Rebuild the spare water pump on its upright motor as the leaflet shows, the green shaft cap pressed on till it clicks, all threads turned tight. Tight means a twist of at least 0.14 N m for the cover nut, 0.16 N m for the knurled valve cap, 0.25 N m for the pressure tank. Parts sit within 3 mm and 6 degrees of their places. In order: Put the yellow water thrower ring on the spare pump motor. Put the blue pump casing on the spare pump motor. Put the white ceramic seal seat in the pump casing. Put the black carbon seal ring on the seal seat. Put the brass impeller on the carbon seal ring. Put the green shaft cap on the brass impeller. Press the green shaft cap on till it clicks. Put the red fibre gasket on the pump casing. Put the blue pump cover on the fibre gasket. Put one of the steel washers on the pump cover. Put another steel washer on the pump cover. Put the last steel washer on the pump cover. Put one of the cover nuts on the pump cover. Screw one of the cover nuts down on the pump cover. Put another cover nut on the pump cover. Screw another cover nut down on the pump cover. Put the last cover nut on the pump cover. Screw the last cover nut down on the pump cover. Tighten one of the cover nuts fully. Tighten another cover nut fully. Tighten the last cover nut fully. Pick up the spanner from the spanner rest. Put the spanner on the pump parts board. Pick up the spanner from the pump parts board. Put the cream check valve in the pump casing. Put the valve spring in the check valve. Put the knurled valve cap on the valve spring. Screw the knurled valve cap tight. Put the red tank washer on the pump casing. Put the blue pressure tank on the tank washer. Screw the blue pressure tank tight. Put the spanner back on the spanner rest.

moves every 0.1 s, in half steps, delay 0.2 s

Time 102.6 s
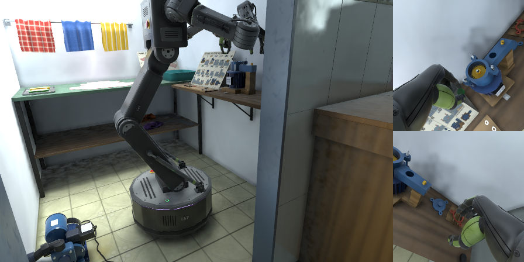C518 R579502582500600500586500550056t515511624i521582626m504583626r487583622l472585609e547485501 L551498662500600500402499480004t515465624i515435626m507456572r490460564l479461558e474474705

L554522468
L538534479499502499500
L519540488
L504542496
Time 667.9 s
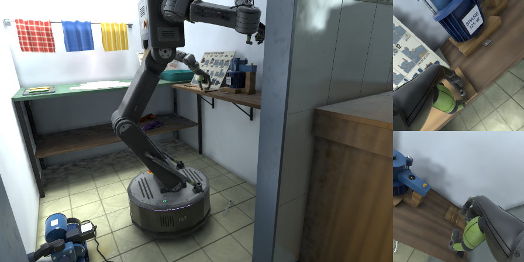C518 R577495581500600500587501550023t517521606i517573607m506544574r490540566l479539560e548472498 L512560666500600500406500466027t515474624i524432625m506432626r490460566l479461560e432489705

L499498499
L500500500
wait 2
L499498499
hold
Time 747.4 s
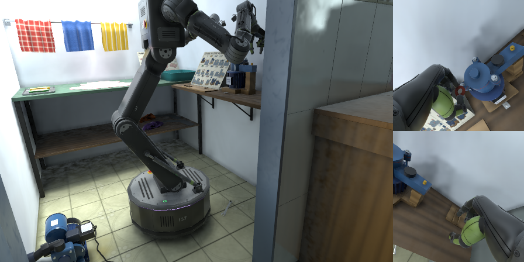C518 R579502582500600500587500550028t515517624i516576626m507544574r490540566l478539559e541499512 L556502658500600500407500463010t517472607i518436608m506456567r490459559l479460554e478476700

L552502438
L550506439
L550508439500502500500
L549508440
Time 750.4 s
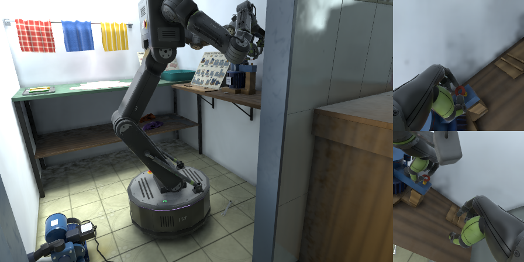C518 R579502582500600500587500550028t515517624i516576626m507544574r490540566l478539559e540499512 L583516626509599488407505465010t517472607i518436608m506456567r490459559l479460554e499484675

hold
L497498503
L497500503
L499506501
L499510501
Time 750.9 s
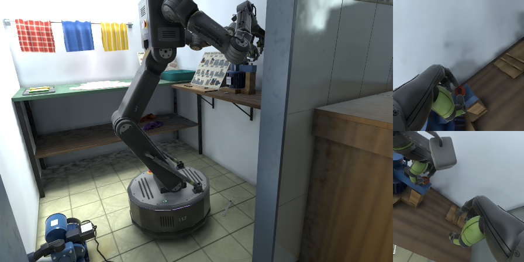C518 R579502582500600500587500550028t515517624i516576626m507544574r490540566l478539559e540499512 L583517626510599488407505465010t517472607i518436608m506456567r490459559l479460554e499484675

L499508501
L500504503
L497500503
L496500501
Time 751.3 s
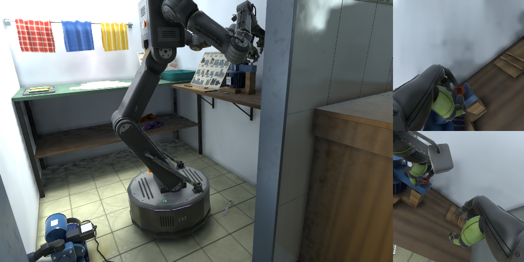C518 R579502582500600500587500550028t515517624i516576626m507544574r490540566l478539559e540499512 L584519626509599488407505465010t517472607i518436608m506456567r490459559l479460554e499485675

hold
L496500498
L499502499
Lt499498499i501505498m500499499
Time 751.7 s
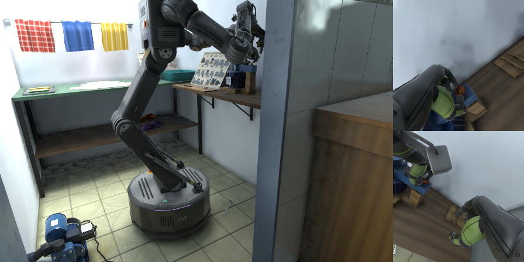C518 R579502582500600500587500550028t515517624i516576626m507544574r490540566l478539559e540499512 L584519626510599488407505465010t517472607i518436608m506456567r490459559l479460554e499485675

L499500501
L497500503
L497506503
L496510501
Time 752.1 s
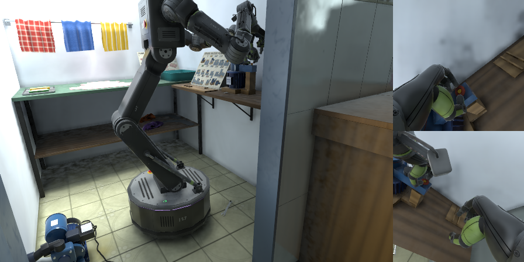C518 R579502582500600500587500550028t515517624i516576626m507544574r490540566l478539559e541499512 L584520626509599488407505465011t517472607i518437608m506455566r490459559l479460554e499485675

L497508500
hold
hold
hold
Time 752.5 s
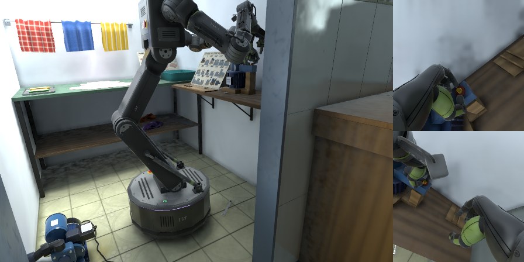C518 R579502582500600500587500550028t515517624i516576626m507544574r490540566l478539559e541499512 L584522626509599488407505465011t517472607i518437608m506455566r490459559l479460554e499486675

Lt500499499i501502499
Lt501500500i500501500
Lt500502500i500498500
Lt499505501i499495500
Lt499507501i499492500m500500502r500500502l500500501
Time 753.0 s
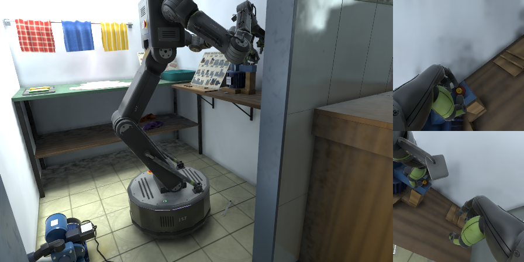C518 R579502582500600500587500550028t515517624i516576626m507544574r490540566l478539559e540499512 L584522626509599488407505465011t517472607i518437608m506455566r490459559l479460554e499486675

Lt500504500m500501505r500501504l500500502
Lt500503499m500500505r500501505
Lt500501498m500501505r500501504l500500502
L497488503t500500499m500500504l500501504
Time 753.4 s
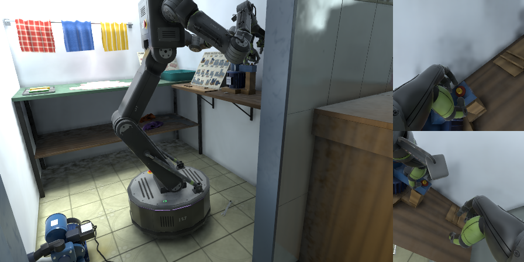C518 R579502582500600500587500550028t515517624i516576626m507544574r490540566l478539559e540499512 L584522626509599488407505465020t517478608i517429608m506456569r491460562l478460555e499486675

L496472501r500500502
L497456500t500499500i500500499
L497446500e513472502
L497442500e514466504
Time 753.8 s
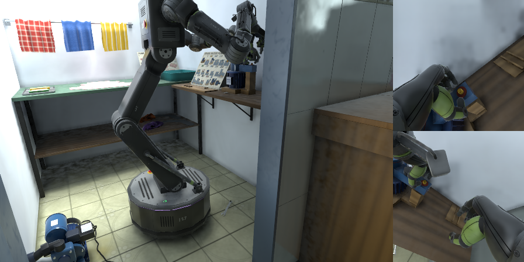C518 R579502582500600500587500550028t515517624i516576626m507544574r490540566l478539559e540499512 L583518626509599488407505465020t517478606i517429608m506456574r491460566l478461559e499484675

L499440501
L499446501
L497454500
L497468500
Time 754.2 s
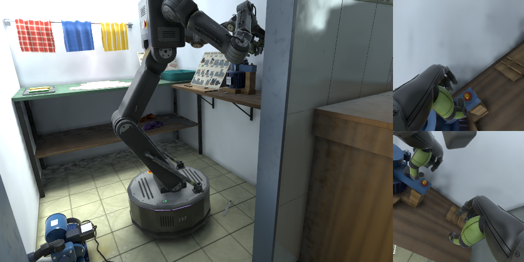C518 R579502582500600500587500550028t515517624i516576626m507544574r490540566l478539559e540499512 L584506626510599488407505465020t517477606i517429607m506456574r491460566l478461560e502478676

L497484500
hold
hold
Ri500501500
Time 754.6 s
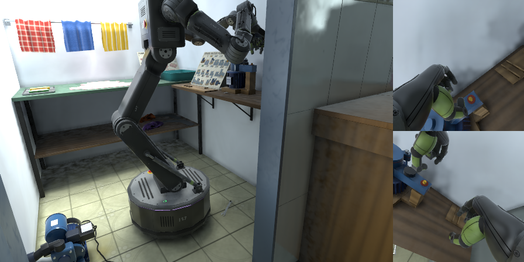C518 R579502582500600500587500550028t515517624i516576626m507544574r490540566l478539559e540499512 L584501626509599488407505465020t517477606i517429607m506456574r491460566l478461560e503476675

Rt500493501i501509501m499500511
Rt500483502i504520501m498514535
Rt500475500i506522500m499537547
Rt501477498i506519498m501558538
Ri505511497m501544517
Rm501526502
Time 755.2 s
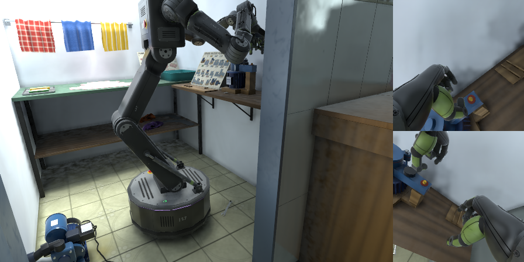C518 R579502582500600500587500550080t515494625i521600626m505576623r490540566l478539559e540499512 L584501626509599488407505465020t517477606i517429607m506456574r491460566l478461560e503476675

Rm500512499
hold
R507500496t500509501i500491499m500494500 L490496507
R525504489500502500500m500488500 L475494517
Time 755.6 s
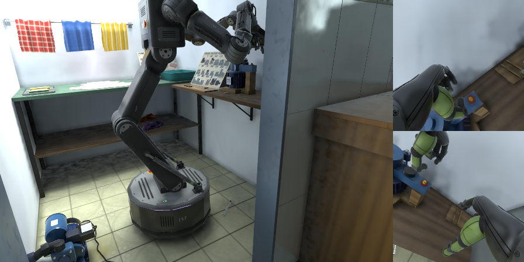C518 R579502582500600500587500550096t515488623i524601626m506604625r490540566l478539559e540499512 L584501626509599488407505465020t517477606i517429607m506456574r491460566l478461560e503476675

R546508480500504500500t500508501i500492499m500488500 L456492532501498501500
R567512473500506500500t500506500 L440490543503496503500
R587516465500506500500t500505500i500498500m500498500 L425490557503494503500
R603520456500508500500t500512501i500495501m500496500r500500498l501500499 L408488569503494503500e437500567
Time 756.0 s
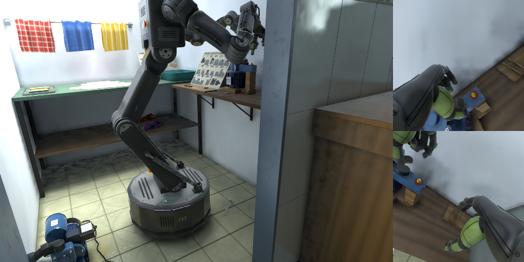C518 R587504579500600500588500548081t515497624i523592625m506593625r490540566l478539559e541497509 L577500630509599489407505464020t517477606i517429607m506456574r491460566l478461560e498477682

R612522451500510497500t499501500i500500501m501500500r499500500l501500501 L400486574504494504500e428490572
R615522451500510497500i500502500 L397484576504494504500
R616522453499510499500m500502500r500500501 L397484576503496506500
R616522453500508497500t500498500 L397484576503496506500
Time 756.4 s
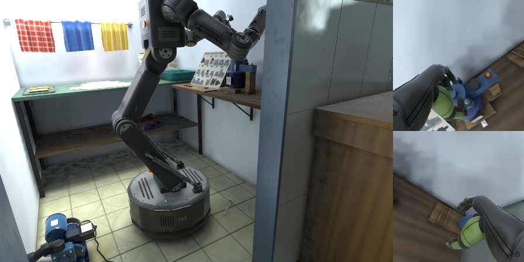C518 R610509569499600500590501543072t515504625i524590626m506591625r490540566l479539559e543494509 L559498645508599492409504460020t517477606i517429607m506456574r491460566l478461560e482476697

R612522454500508497500 L395486578505494506500
R604520455500508497500 L397486576505494506500
R586526464500506497500 L395486575503494506500
R557542476500504497500 L397484576503494506500
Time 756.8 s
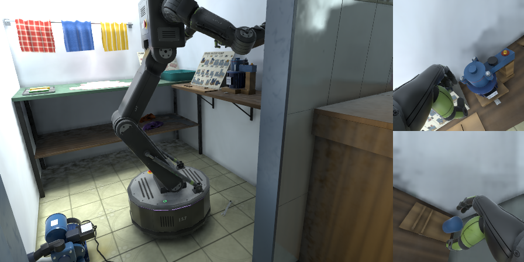C518 R634514559499600500593501537077t515501625i523592625m506592625r490540566l479539560e550486517 L537495662505600495410503456020t517477606i517429607m506456574r491460566l478461560e460473709

R528548489 L397484576504494504500
R509544498497502497500 L400484574504494504500
R500530500 L407486564503496503500
R497514500 L422488554503496503500
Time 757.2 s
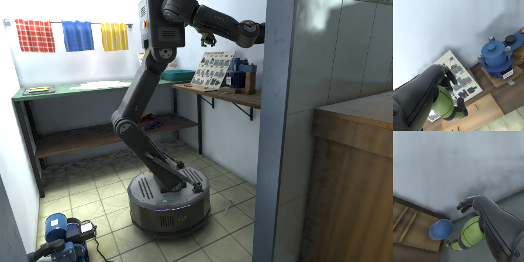C518 R645524554499600500594501534077t515501625i523592625m506592625r490540566l479539560e552484523 L513492680502600498412501452020t517477606i517429607m506456574r491460566l478461560e429461713

R499502499 L442490541503496503500
L462492529
L478496517
L490498507
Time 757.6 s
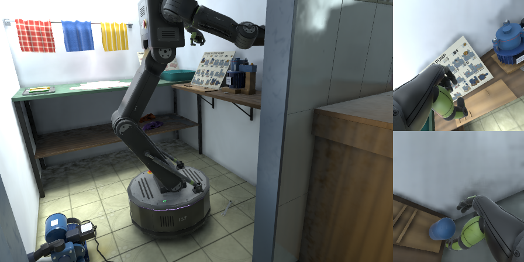C518 R645526554500600500594500534077t515501625i523592625m506592625r490540566l479539560e552484523 L500491689500600500413500450020t517477606i517429607m506456574r491460566l478461560e407447708

hold
hold
hold
hold
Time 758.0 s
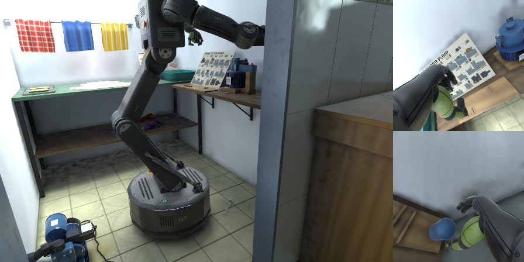C518 R645526554500600500594500534077t515501625i523592625m506592625r490540566l479539560e552484523 L499491690500600500413500450020t517477606i517429607m506456574r491460566l478461560e405445706

hold
L499496496
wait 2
L499498499
hold
R497500500
R493512501
R490526501501500499500
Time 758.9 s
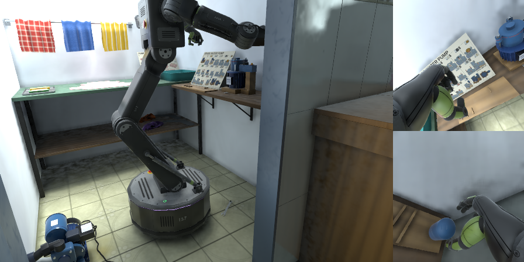C518 R645527555500600500594500534077t515501625i523592625m506592625r490540566l479539560e551484523 L499491690500600500414500450020t517477606i517429607m506456574r491460566l478461560e405445707

R493534501
R497534500
R497536500
R499534499
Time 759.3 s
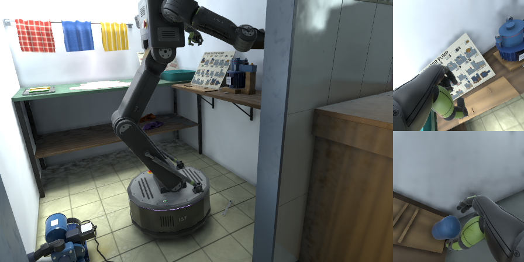C518 R644533555500600500594500534077t515501625i523592625m506592625r490540566l479539560e550488523 L499491690500600500413500450020t517477606i517429607m506456574r491460566l478461560e405445707

R499526499
R497516497
R497506500
R497502500
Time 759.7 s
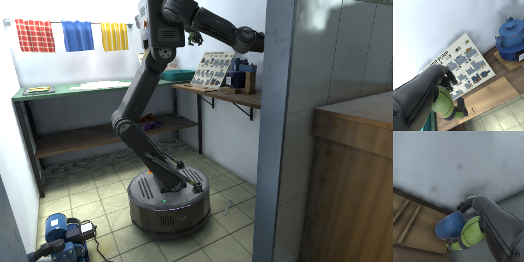C518 R644539555500600500594500534077t515501625i523592625m506592625r490540566l479539560e549489524 L499491690500600500413500450020t517477606i517429607m506456574r491460566l478461560e405445707

hold
Rt500504500i500494500m500495500
hold
Ri500494500m500495500
Rt500504500i500494500m500495500
